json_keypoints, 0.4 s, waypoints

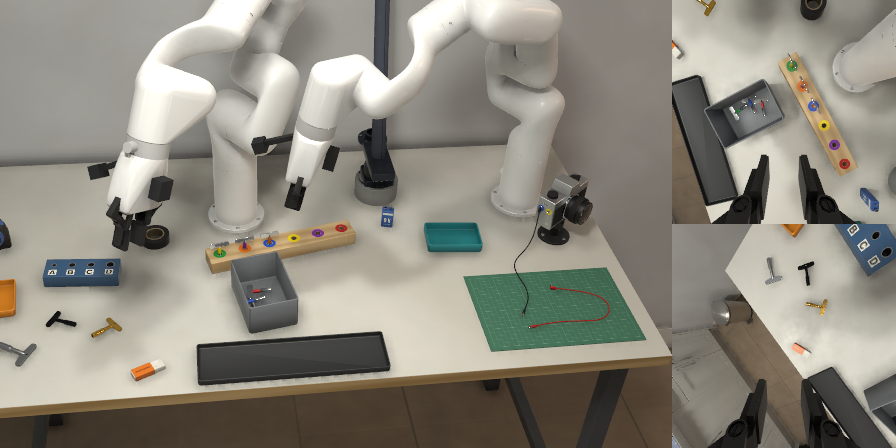R 441 -531 272, 29 -25 -92, -71 59 -38, 34. L 278 -222 220, -2 -21 -98, -96 27 -4, 30. Camera 1741 -402 1309, -77 14 -62, 14 99 4
{"right": {"points": [406.6, -500.5, 383.2, 460.6, -546.8, 282.8, 421.9, -514.6, 261.9]}, "left": {"points": [280.4, -195.9, 337.3, 253.8, -214.8, 219.1, 301.7, -228.3, 221.0]}}

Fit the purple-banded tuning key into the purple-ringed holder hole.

{"right": {"points": [392.9, -511.4, 370.3, 476.7, -540.6, 285.7, 436.1, -530.5, 257.1]}, "left": {"points": [236.4, -249.7, 263.7, 209.1, -275.1, 146.9, 258.3, -282.5, 147.6]}}
